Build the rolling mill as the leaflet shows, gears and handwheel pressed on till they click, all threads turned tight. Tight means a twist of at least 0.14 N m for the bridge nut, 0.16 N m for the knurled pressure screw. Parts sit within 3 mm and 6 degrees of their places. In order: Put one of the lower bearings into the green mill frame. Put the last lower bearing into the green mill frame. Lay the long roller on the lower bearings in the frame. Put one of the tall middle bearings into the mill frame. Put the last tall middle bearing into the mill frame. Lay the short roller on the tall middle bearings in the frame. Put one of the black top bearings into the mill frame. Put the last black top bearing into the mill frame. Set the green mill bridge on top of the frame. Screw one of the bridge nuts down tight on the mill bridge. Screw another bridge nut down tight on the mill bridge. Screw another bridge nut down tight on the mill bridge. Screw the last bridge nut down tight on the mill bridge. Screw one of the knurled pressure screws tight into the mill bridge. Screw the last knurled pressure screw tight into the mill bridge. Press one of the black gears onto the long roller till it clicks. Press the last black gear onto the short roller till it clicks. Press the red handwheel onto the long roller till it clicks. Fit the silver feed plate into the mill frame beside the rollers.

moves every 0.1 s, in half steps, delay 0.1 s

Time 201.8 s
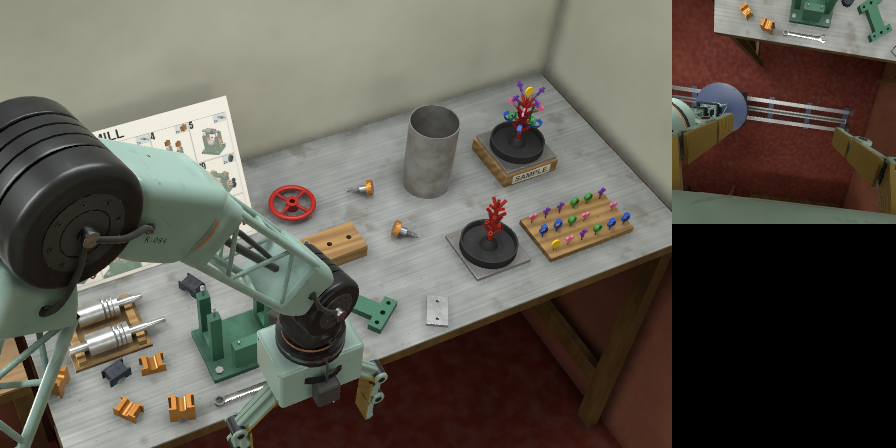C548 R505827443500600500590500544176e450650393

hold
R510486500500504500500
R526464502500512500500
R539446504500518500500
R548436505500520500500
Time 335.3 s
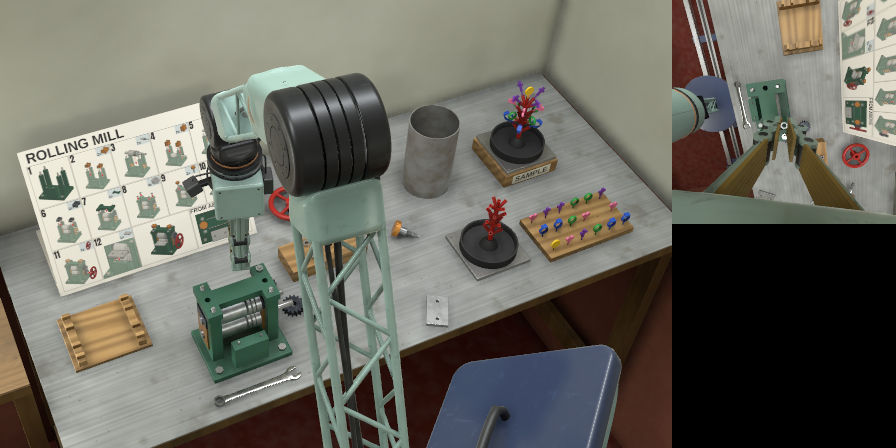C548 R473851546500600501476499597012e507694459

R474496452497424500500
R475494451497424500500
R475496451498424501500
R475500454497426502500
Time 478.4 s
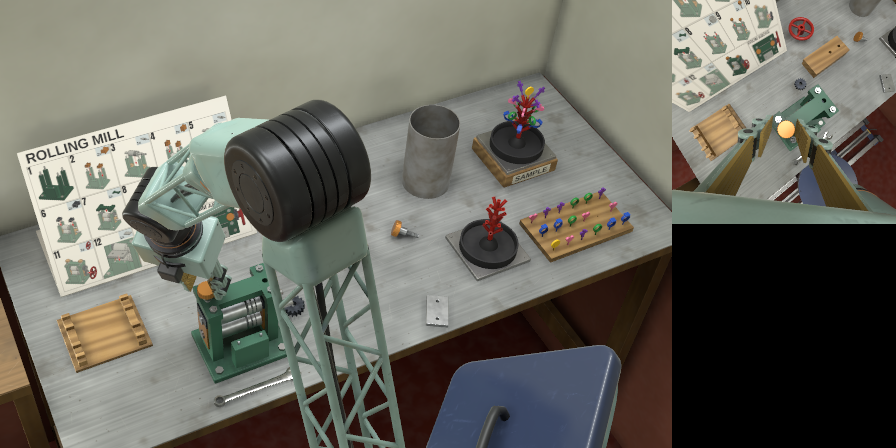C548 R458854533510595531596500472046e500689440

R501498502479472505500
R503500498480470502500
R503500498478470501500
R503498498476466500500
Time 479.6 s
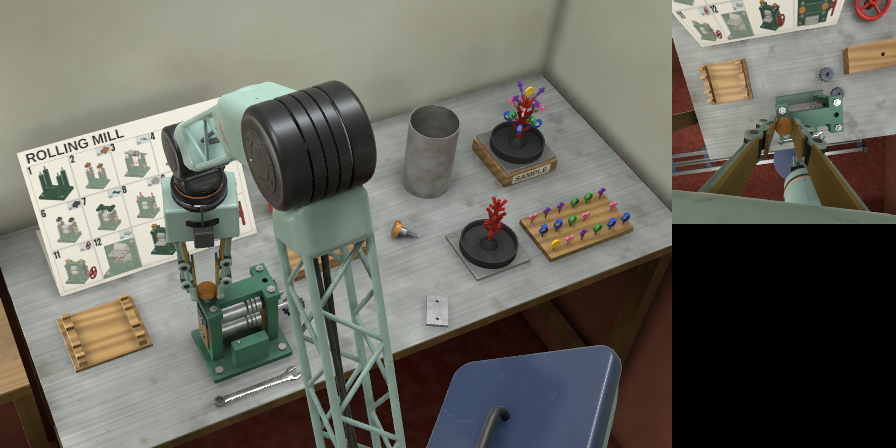C548 R460855533499600500599501516032e502693453

hold
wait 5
R500496500500534500500
R500496500500568500500
R500496500500580500500
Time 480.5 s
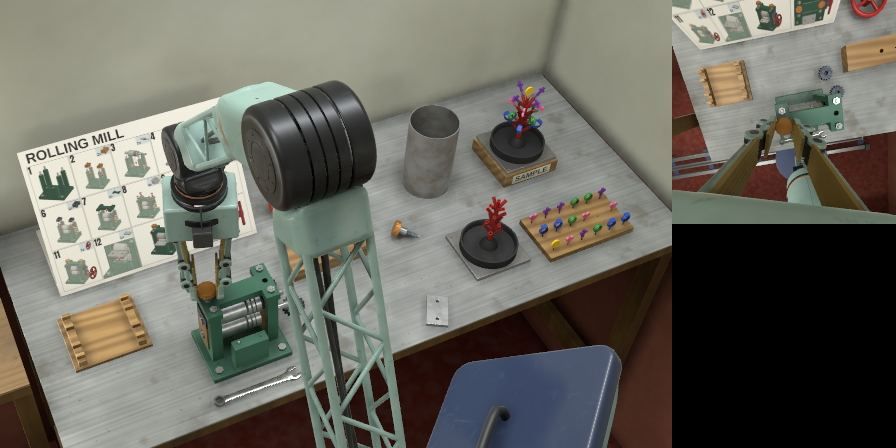C548 R460855533499600500600501506032e502693453

R500496500500582500500
R500496500500582500500
R500496500500580500500
R500496500500580500500
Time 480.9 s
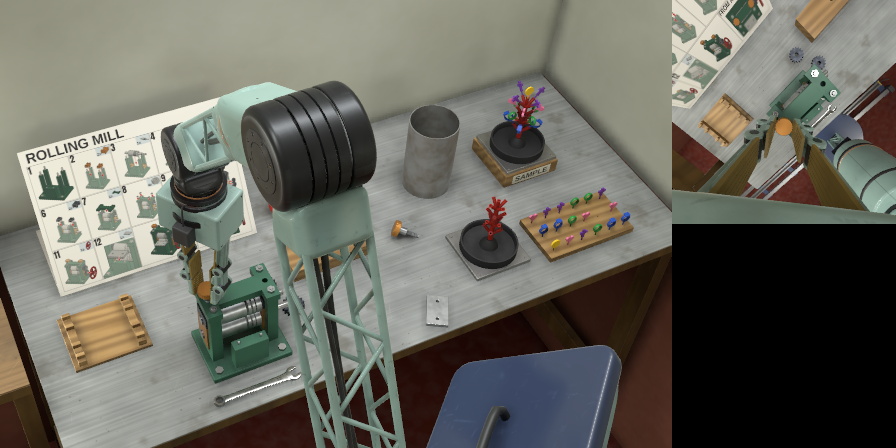C548 R460855533500600500585501447032e502693453

R500496500498580501500
R500496500498580501500
R500496500500582500500
R500496500500582500500
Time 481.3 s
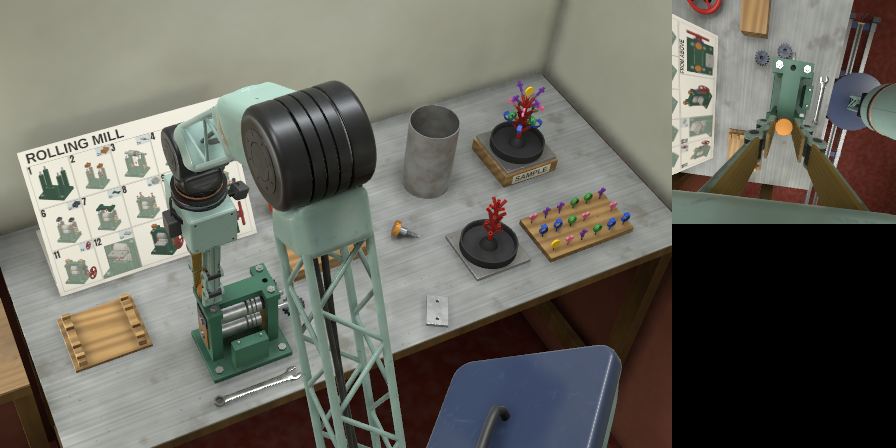C548 R460855533500600500538500408032e502693453

R500496500498580501500
R500496500498580501500
R500496500500582500500
R500496500498582501500
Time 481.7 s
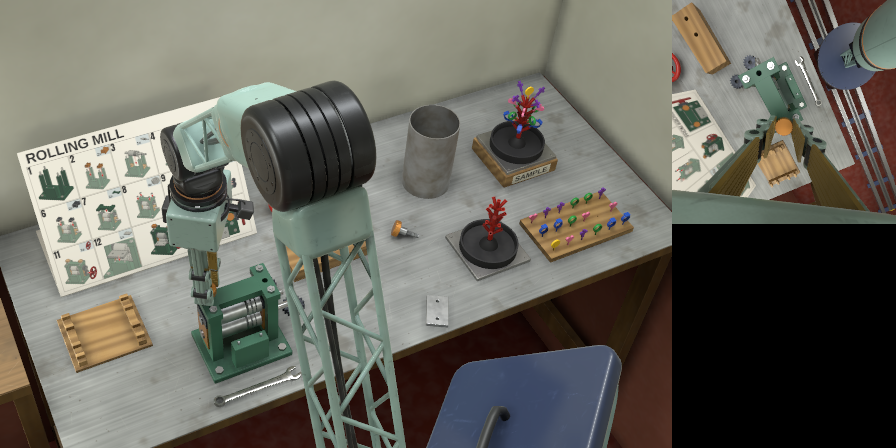C548 R460855532500600500478500403032e502693453

R500496500498580501500
R500496500500570500510
R500496500498540501500
R500496500498512501500
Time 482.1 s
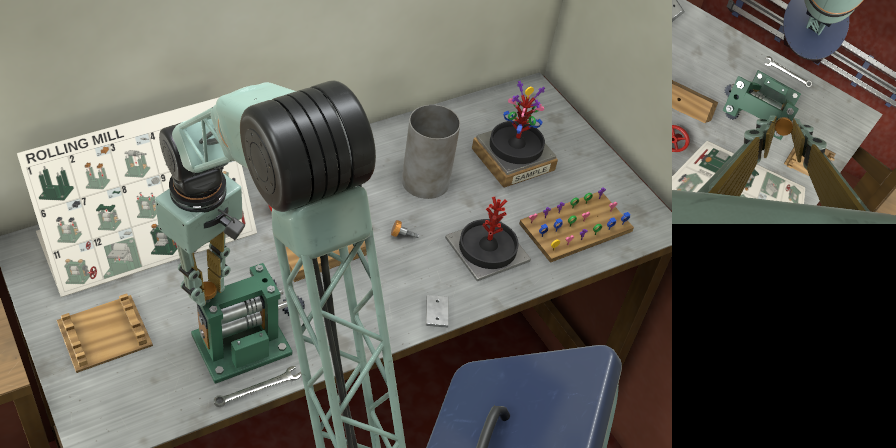C548 R460855532500600501427501432033e502693453

hold
R500500500500494500500
R500500500500480500500
R500502500500464500500
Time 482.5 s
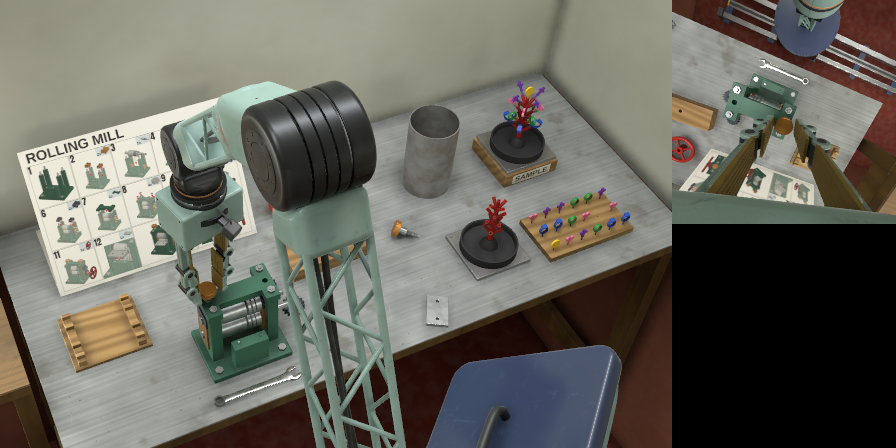C548 R460854533500600500424500435042e502693453

R500502500500442500500
R500500500500426500500
R500500500500422500500
R500500500500422500500
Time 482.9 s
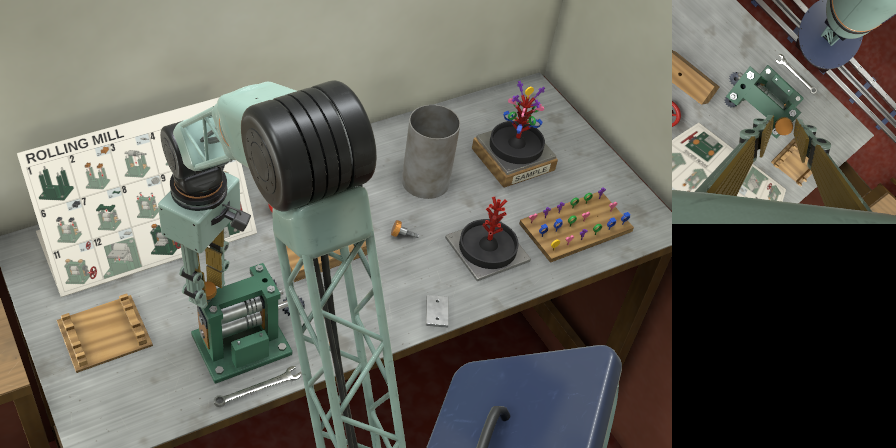C548 R460854533500600500456500410042e502693453

R500500500500420500500
R500500500500420500500
R500500500500422500500
R500500500500422500500
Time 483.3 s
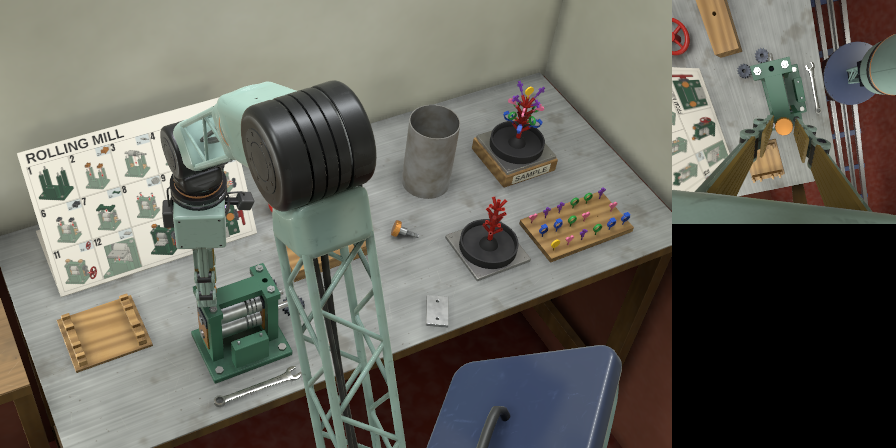C548 R460854533500600500516500401042e502693453

R500500500500422500500
R500500500500422500500
R500500500500422500500
R500500500500422500500
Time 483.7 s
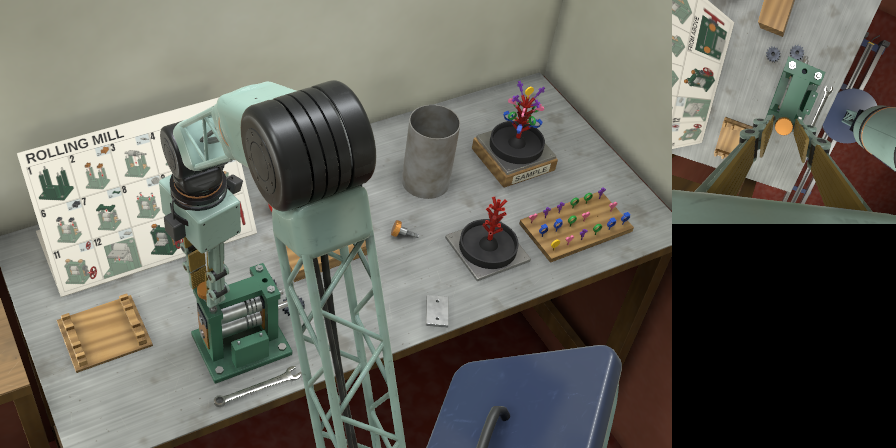C548 R460854533500600500569500428042e502693453

R500500500500422500500
R500500500500420500500
R500500500500420500500
R500500500500422500500
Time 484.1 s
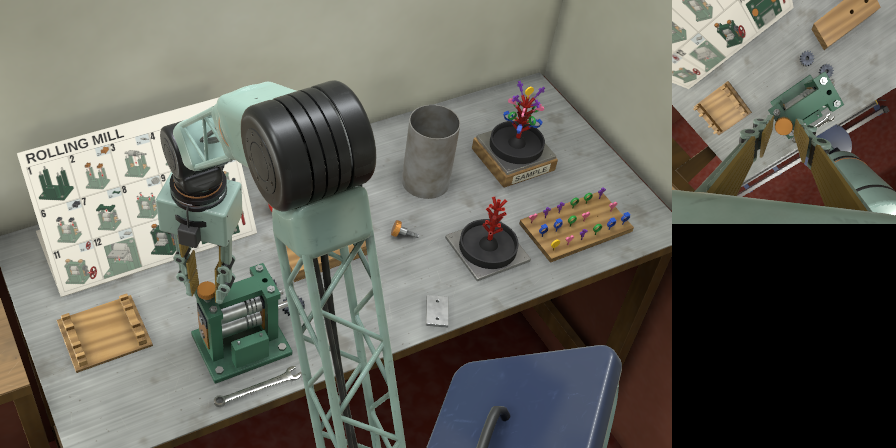C548 R460854532500600500598500480042e502693453

R500500500500422500500
R500500500500422500500
R500500500500422500500
R500500500500422500500
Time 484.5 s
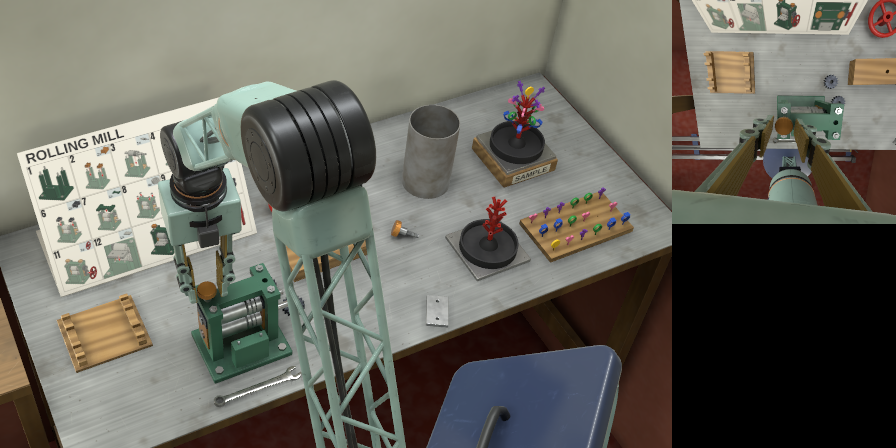C548 R460854532500600500592500539042e502693453

R500500500500422500500
R500500500500422500500
R500500500500420500500
R500500500500420500500
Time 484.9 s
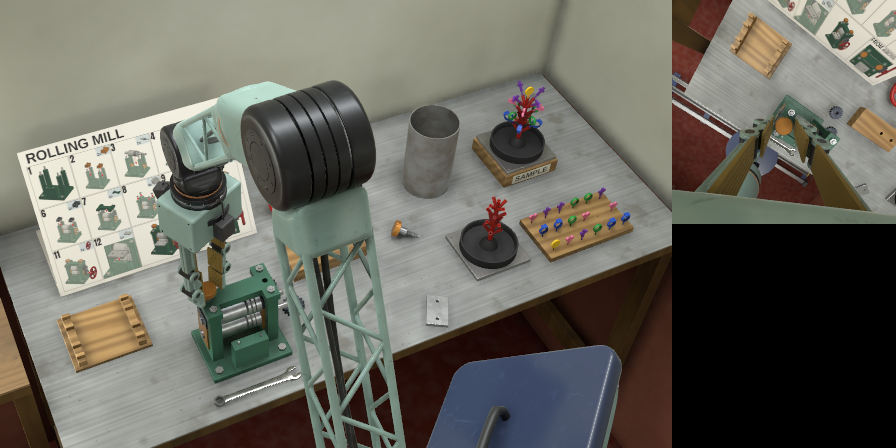C548 R460854532500600500554500584042e502693454

R500500500500422500500
R500500500500422500500
R500500500500422500500
R500500500501422502500
